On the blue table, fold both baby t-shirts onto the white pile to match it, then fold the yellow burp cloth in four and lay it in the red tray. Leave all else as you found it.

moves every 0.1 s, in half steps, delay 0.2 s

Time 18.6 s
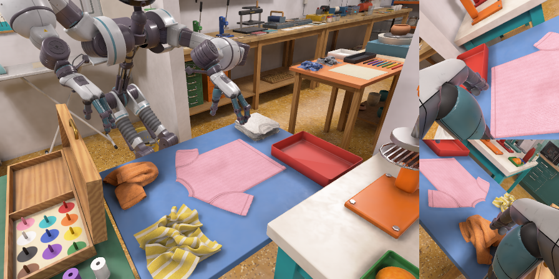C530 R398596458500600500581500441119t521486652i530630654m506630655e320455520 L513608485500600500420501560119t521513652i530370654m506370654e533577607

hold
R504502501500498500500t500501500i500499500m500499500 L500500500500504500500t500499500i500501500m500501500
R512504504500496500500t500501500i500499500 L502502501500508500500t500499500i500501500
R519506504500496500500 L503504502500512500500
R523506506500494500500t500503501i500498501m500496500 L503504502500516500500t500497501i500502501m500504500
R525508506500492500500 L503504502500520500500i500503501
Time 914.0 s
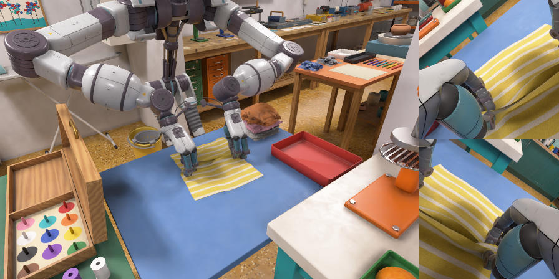C530 R475640442500600499551499414001t523554647i530574651m506577652e354538467 L519638463500600500460500592002t523447647i530427651m506421652e590575570

R500508500t499493503i500501501 L500506500t499508503i500496502
Rt499494503i500502502m500500502
Rt499495502i500503502 Lt500505502i500497501
Rt500494502i500504502m500502502 Lt500506502i500496501m500499501
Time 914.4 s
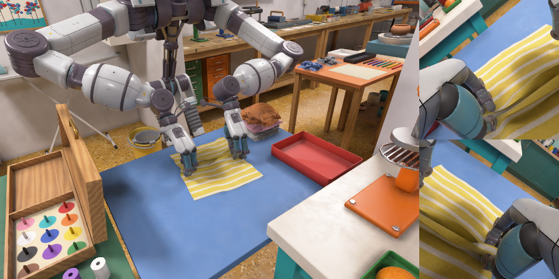C530 R475640442500600499551499414006t522548650i530573652m506577652e354538467 L519638463500600499460501592008t522453651i530426653m506422653e590575570

Rt500490502i500507501m500504501 Lt500510502i500493502m500496501
R498508499t500488502i500508501m500505501 L500506500t499513502i500492502m500495501
Rt500488502i500508501m500506501 Lt499513502i500492501
R498508499t499489502i500506501m500505501 Lt500511502i500493501m499496501
R500506500t499490501i500505501m500504501 Lt500509501i500494500m499497500
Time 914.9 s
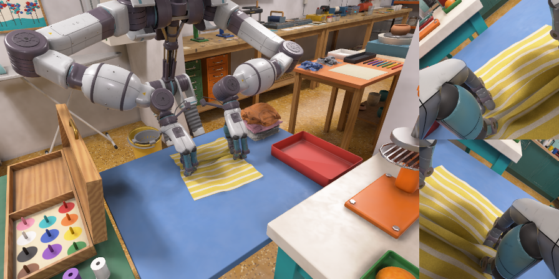C530 R475639442500600499551499414015t522542652i530577653m506578654e354538467 L519637463500600499460500592019t522460652i530422654m506419654e590575570

Rt500490501i500504501 L501506498t500508501i500496501
Rt500497501i500501501m500500501 Lt500503501i500500501m500502500
Rt501503500i500499500m500499500 Lt500497500i500502500m500502500
Rt502516497i500492498m500496499 L502506501t501485497i500508498m501505499
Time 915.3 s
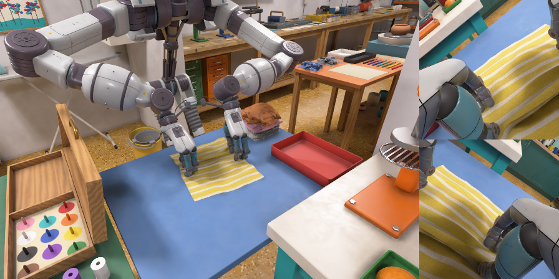C530 R476639442500600499551499414028t521534653i530582654m506582654e354538467 L519637463500600500460500592031t521467653i530416654m505415654e590575570

R498506499t503527492i500484495m500492497 Lt503474493i500515495m501508497
Rt503531489i500481494m500490496 L501504498t503472491i500517495m501509497
Rt502523491i500485495m500491497 Lt502479492i500514495m500508497
R500504500t501515494i500489496 L500502500t501489496i500508498m500505499
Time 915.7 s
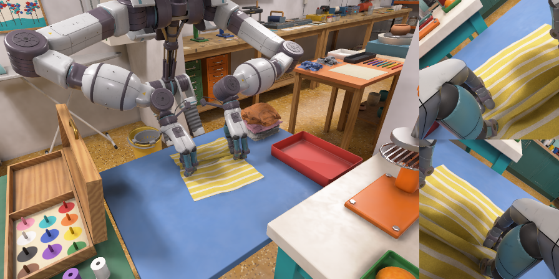C530 R475639442500600499551499414010t523546650i530575653m506578653e354538467 L519638463500600500460500592012t522455650i530424653m506420653e590575570

Rt501512496i499491497m500496499 Lt500494498i500505499m500502500
Rt500508498i499493498m500497500 L500504500t500499500i500503500m500500501
R500506500t500502500i500496500m500499501 L500506500t499502501i500501500m500499501
Rt500499501i500497500 Lt499504502i500500501m500499501
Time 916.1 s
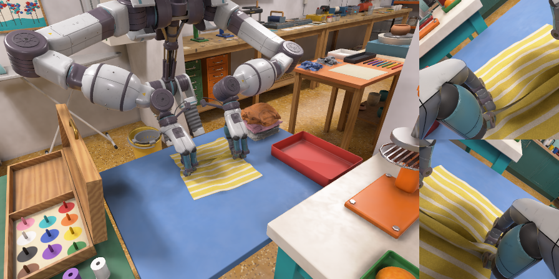C530 R475640442500600499551499414001t523552649i530573652m506574652e354538467 L519638463500600500460500592000t523447649i530428652m506426652e590575570

Rt499498502i500499501m500500501 Lt499505502i500498501
R500508500t499498501 Lt499505502m500499501
Rt499496501i500501501m500501501 L500508500t499506502i500497501m500498501
Rt499495501i500502501 Lt499508503i500496502m500498502
Rt499493502m500501501 L500506500t499505502m500498501
R499508502i500503501 Lt500498500i500501500m499500500
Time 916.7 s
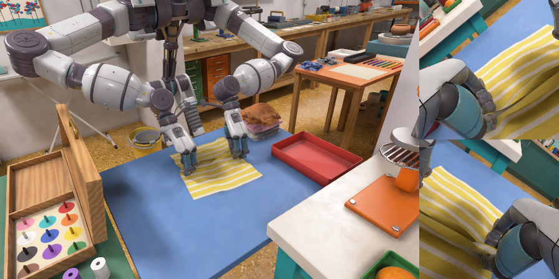C530 R475639442501600499551499414004t522548651i529571653m506573653e354538467 L519638463500600499460501592005t522452651i530427653m506425653e590575570

R500506500t499494502m500501501 Lt501491497i500505498m500503499
Rt500497502i501502501m500500501 Lt501490497i500506498m500504499
Rt500501500i500499500 L501504498t502484494i500510496m500506498
Rt501511497i500493498m500496499 Lt502483493i500511496m500505498
